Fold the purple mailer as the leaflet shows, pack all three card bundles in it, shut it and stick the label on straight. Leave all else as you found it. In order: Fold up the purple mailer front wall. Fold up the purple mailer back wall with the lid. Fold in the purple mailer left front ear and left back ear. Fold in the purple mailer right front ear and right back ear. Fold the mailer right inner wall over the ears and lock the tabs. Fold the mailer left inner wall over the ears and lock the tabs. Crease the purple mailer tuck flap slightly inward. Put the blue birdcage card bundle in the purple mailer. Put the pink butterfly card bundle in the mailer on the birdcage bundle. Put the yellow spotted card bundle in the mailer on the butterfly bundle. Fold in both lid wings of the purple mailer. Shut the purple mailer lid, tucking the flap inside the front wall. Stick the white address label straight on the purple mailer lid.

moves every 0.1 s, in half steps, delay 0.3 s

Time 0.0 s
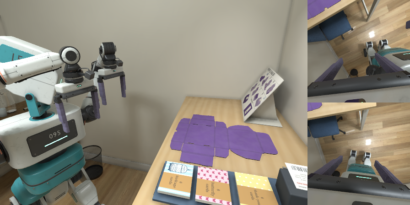C520 R427580406500600500442500419128e365532367 L445579472500600500442500419128e412544532

hold
R500496500 L500496500
R500488500e500488500 L500488500e500488500
R500478500e500474500 L500478500e500476500
R500468500e500464500 L500468500e499466502
R500458500e500460500 L500458500e500460500
R500448500e501458503 L500448500e500456496
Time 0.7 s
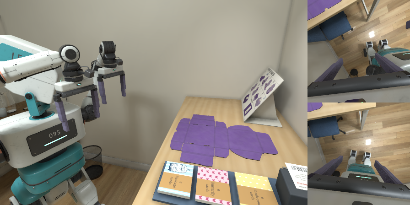C520 R427578406500600500442500419128e365531368 L445577472500600500442500419128e412543532

R500450500e501460503 L500450500e500456496
R500458500e502460501 L500458500e501460498
R500460500e500460500 L500460500e500460500
R500460500e500460500 L500460500e500460500
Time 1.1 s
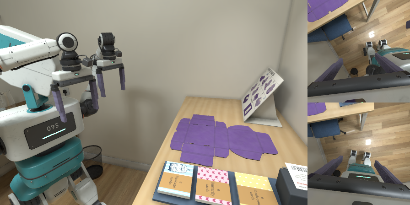C520 R427568406500600500442500419128e365523368 L445567472500600500442500419128e412534532

R500462500e500460500 L500462500e500460500
R500462500e500460500 L500462500e500460500
R500464500e500460500 L500462500e501462503
R500462500e500460500 L500462500e500462500
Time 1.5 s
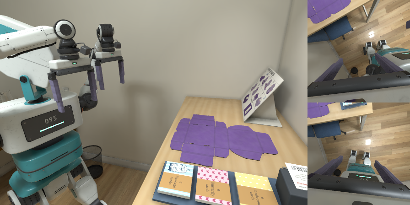C520 R427559406500600500442500419128e365514368 L444558472500600500442500419128e412525531

R500460500e500460500 L500462500e500460500
R500460500e500460500 L500460500e500460500
R500460500e500460500 L500460500e500460500
R500460500e500460500 L500460500e500460500
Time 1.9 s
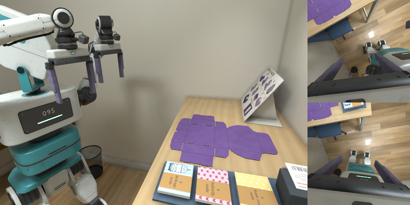C520 R427552406500600500442500419128e365505368 L444551472500600500442500419128e412516532

R500460500e500460500 L500460500e500460500
R500460500e500460500 L500460500e500460500
R500464500e501460498 L500464500e499460502
R500472500e500460496 L500472500e500464504
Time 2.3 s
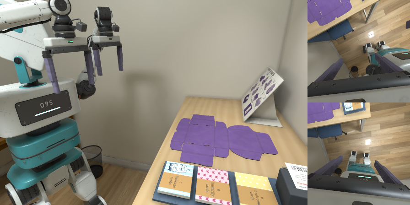C520 R427541406500600500442500419128e365496368 L444541472500600500442500419128e412507532

R500482500e500472496 L500482500e500476504
Re499488497
hold
hold
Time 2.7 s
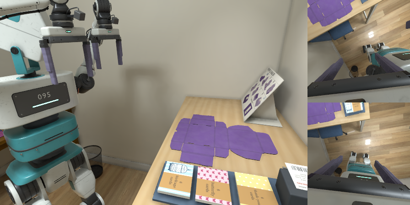C520 R427534406500600500442500419128e365487368 L444533472500600500442500419128e412499532

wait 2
B500500502
B500500509
B500500517
B500500526
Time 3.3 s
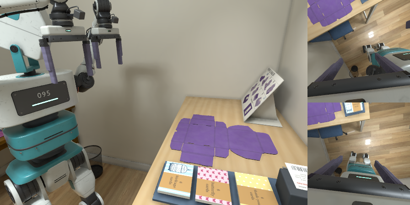C520 R427534406500600500442500419128e365485367 L444533472500600500442500419128e412497532

B500500534
B500500542
R501500503 L499500502 B500500549
B500500556
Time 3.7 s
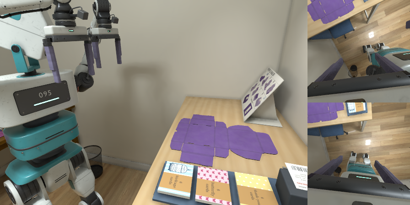C520 R428534410500600500446500416128e369485368 L443533476500600500446500416128e407497535

B500500562
B500500567
B500500571
B500500575
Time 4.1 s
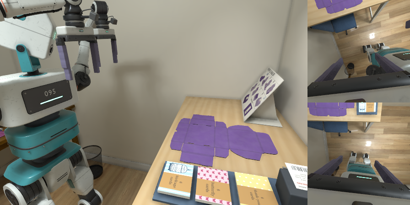C520 R432534421500600500459500409128e379485370 L436533489500600500459500409128e392497541

B500500577
B500500579
B500500580
B500500580
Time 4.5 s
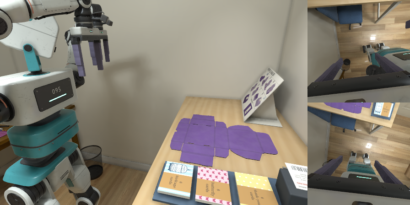C520 R434534437500600500479500402128e394485377 L423533505500600500480500402128e369498546

B500500579
B500500577
B500500575
B500500571
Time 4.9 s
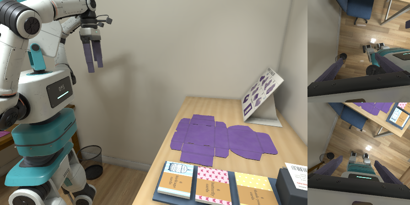C520 R432534454500600500501500400128e408485388 L408533517500600500501500400128e342498546

B500500566
B500500560
B500500554
B500500548
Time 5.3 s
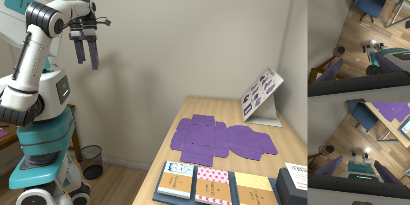C520 R426534473500600500527500404128e418485400 L385533528500600500527500404128e318498539

B500500541
B500500533
R501500498 B500500524
B500500516
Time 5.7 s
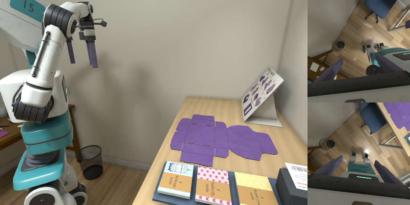C520 R419534484500600500543500410128e424485411 L370533531500600500543500410128e301498531

L503500499 B500500508
B504500502
B513500500
R504500502 B525500500
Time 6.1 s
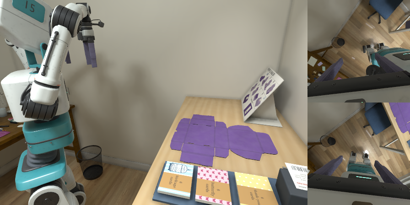C520 R415534488500600500550500414128e426485417 L362533532500600500550500414128e294498526

B536500500
B545500500
B553500501
B559500501
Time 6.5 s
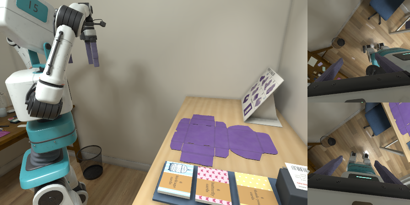C520 R419534491500600500551500414128e431485419 L366533534501600500551500414128e299497529

B563500501
B564500501
B564500501
B561500501
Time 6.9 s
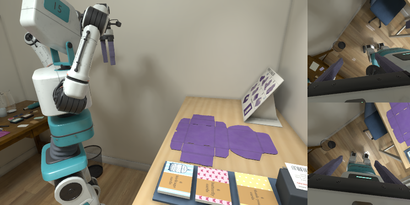C520 R436534501500600500551500414128e450485431 L383533544500600500551500414128e318497540

B556500501
B549500501
B540500501
B530500500
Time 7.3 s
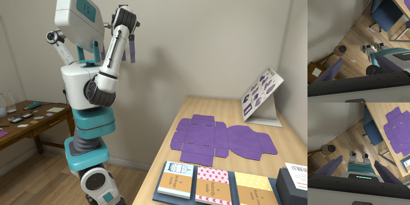C520 R464534518500600500551500414128e475485446 L411533560500600500551500414128e342497554

L496498498 B519500500
B508500500
B502500495
B502500484
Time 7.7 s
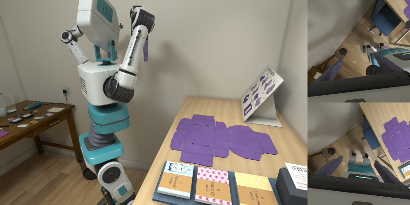C520 R479534527500600500551500414128e491485455 L425533569500600500551500414128e358497564

B505500471
B508500459
R504500500 B510500449
L503500499 B511500441
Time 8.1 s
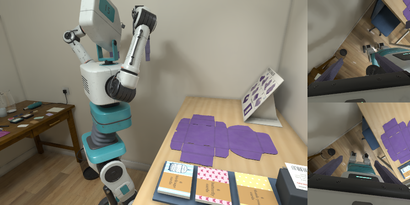C520 R482534527500600500549500413128e492485455 L430533571500600500549500413128e362497566

R501500498 B513499434
B514499429
B514499426
B514499425
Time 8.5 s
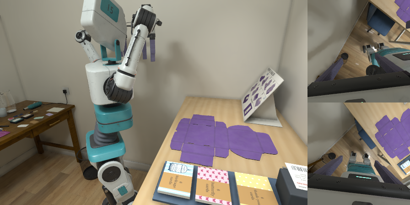C520 R493534520500600500536500407128e492485447 L448533571500600500536500407128e380497577

B513499426
L500500500 B513499429
B512499435
B511499442
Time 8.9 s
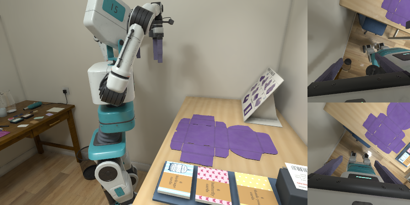C520 R507534506500600500514500401128e489485435 L474533566500600500514500401128e409497586

B509500450
B507500460
L497500501 B505500472
B503500484
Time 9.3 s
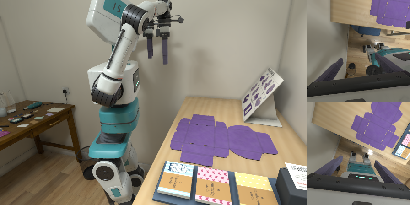C520 R515534490500600500493500400128e484485425 L496533556500600500494500400128e436497589

R499500502 L497500501
hold
hold
hold
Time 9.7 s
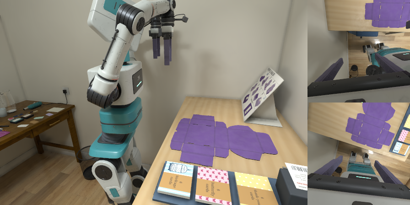C520 R518534483500600500484500401128e481485421 L504533550500600500485500401128e449497589

hold
R512518492505512504500 L506524511500496500500e515520526
R524534484510524506495 L513552522500490500500e521538543
R532544479512528507500 L522572531500486500500e515542543
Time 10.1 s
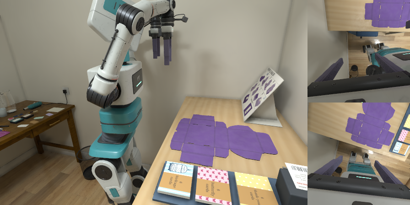C520 R518534483500600500484500401128e481485421 L504533550500600500484500401128e449497589

R533546477512532507492 L524580536500484500500e508544540
R533546477514532508500 L522584537500484500500e506546539
R535544478514532508492 L522586537500484500500e507548535
R535546478512532507500 L524586538500484500500e506548533
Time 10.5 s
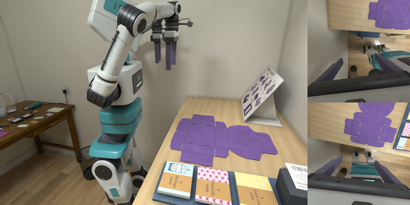C520 R523540480497600506470505405128e483487415 L507543554500600500491500400128e452504596

R535546478512532507497 L524584538503484499500
R535544478512532507500 L522584537503482499500
R535544478514532508497 L522584537500482500500e498536516
R537546478514532508500 L524584538500484500500e494524510
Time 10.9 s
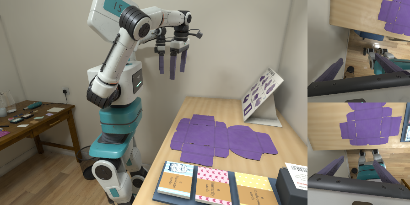C520 R530550475494598518447512416117e487490406 L512562563500600499503499400128e453515605

R538546476512532507497 L522584537503484499500e495516507
R538544476512532507500 L522586537503484499500e500510504
R535544478512532507500 L524584531501482498496
R537544478514532508500 L524582514501478498500
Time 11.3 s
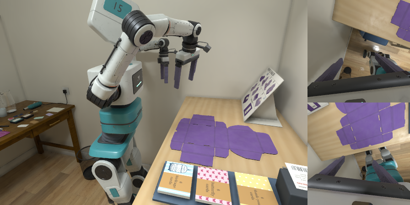C520 R538561470493595530427516434111e490495397 L517581571499600499517499401128e453523609

R538546476514532508495 L523578492501474498487
R538546476512532507500 L518556456501472498500
R538544476512532507497e511532468 L513532425499472497479
R538542476512532507500e511534468 L509512415499474497500
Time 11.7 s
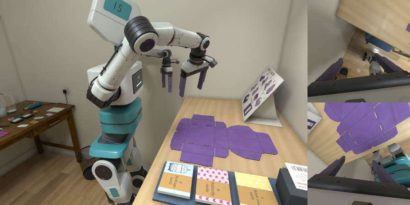C520 R546570465496591541412516455108e492500390 L522600577500600499531500405128e456525610

R535540478512530507497e510536470 L506500412498478499492
R528534483510524506500e508530475 L502496427498484499500
R522526487507518505500e505522483 L501498449498486499500e582664490
R517518490506514502500e504518484 L502498458498488499500e578642473
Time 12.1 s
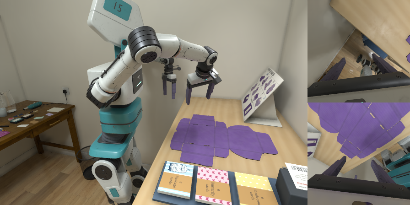C520 R555580460502587550403514480100e494507383 L526609563501600499550499413107e469534614

R515518489506514502500e504522484 L503496456499490497500e572598462
R519522486507516505497e505524483 L501496449500490500492e572562460
R529534482509522506500e505528483 L501494429500486500500e585532450
R537544478510530506497e506534479 L504492411498480499492e598506440
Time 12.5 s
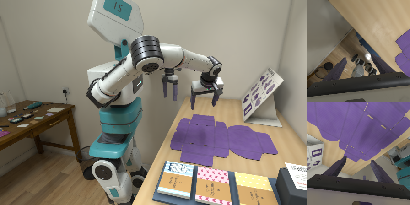C520 R560586457506584554401511495097e496513378 L526608551502600498558498419099e488565612

R538554475512532507500e506546474 L502492404499478497500e596494433
R533560477512528507500e509548478 L503492402496478498492e590488427
R526564483509522504500 L503494402496478498500e581474427
R517568490506514502500 L502494404496478498492e572458424
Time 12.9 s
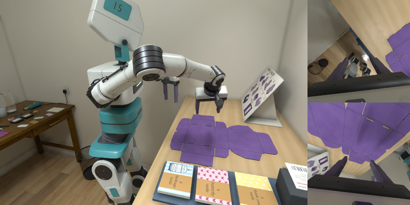C520 R565593454512581558401507510091e497520374 L526607538503600498566497425083e507574600

R509570495 L501492403496478498500e563444424
R503568499500502500500 L501492401496476498492e555438428
R500558500 L502494404496476498500e545432426
R500548500e506512502 L502494404496478498492e535428424
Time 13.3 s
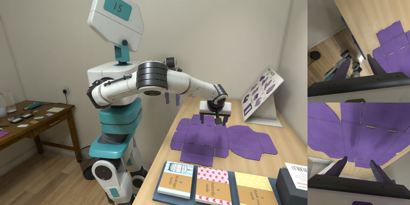C520 R572606450519577561405501530091e500529371 L527605516505600498578495437067e526568583

R500538500e506524500 L503492402494478498500e529434417
R500526500e503524497 L503498406494478500494e521460418
R498520499e503514499 L504512415496482500500
Re502506501 L508530432496486500500
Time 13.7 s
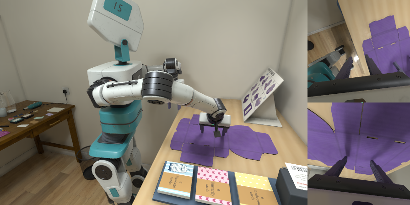C520 R573621449520577561405500531091e503535372 L528604492507600499588493454051e537553565

L509548456496492500500
L508560480498496499500
L509560493
L508548497
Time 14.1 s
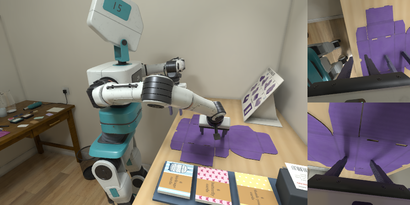C520 R573623449521576562405500531091e503538371 L528605475508600498593492465045e541548548

L504524500
hold
L503500499
hold
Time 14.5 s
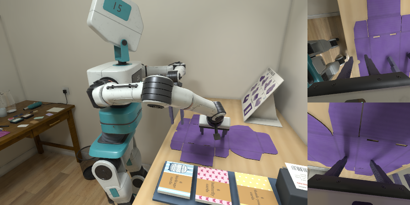C520 R573623449521576562405500531091e503538371 L530618471509600498595491469045e541555546

R498522499 L503504499
R498530499 L507518499499502502500
R498538499 L510528497
L512530498
L513526499
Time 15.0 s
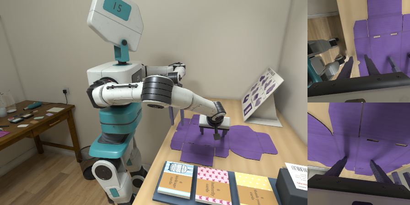C520 R573623449521576562405500531091e503538371 L530619471509600498594491469045e541555546

R496538500 L517514496
R494538500 L525508493
R491538501 L532506491
R490538503 L532504491
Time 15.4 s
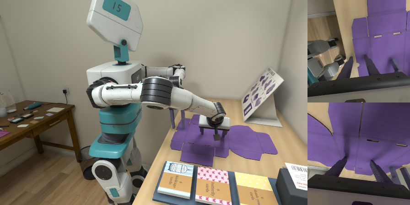C520 R573623449521575563405500531091e503539370 L531624471508600497594492468045e541558546

hold
L519502495498500495496
L519496495
L519490495
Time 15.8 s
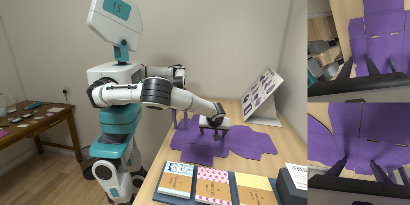C520 R573623449521575563405500531091e503540370 L534625470506600498594494467047e541559546

L520484493
L520482493
L520482493
L523484492498498495507
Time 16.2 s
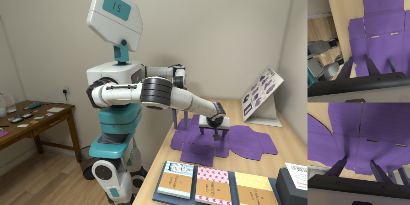C520 R573622449521575563405501532091e503539370 L534624470506600498594494467046e541558545

L523486492
L523486492
L525484491
L525486491
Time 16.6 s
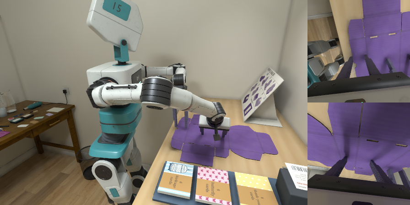C520 R573623449521575563405500532091e503539370 L535621470506600498594494467047e541557545

L523492492
L516498493496500494510
R490538503 L505502498496500494504
R493538501 L484510508
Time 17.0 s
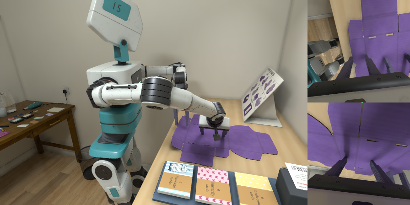C520 R573623449521575563405500532091e503539370 L536618469505600499594495467047e541555545

R496538500 L484512513
R498538499 L492516514500500500509
L506526517
L515528517
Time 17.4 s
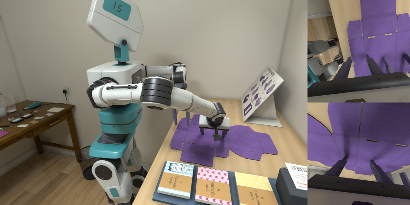C520 R573623449521575563405500532091e503539370 L535619470508600497594492467057e541555546

L511516509
L506506502
hold
hold
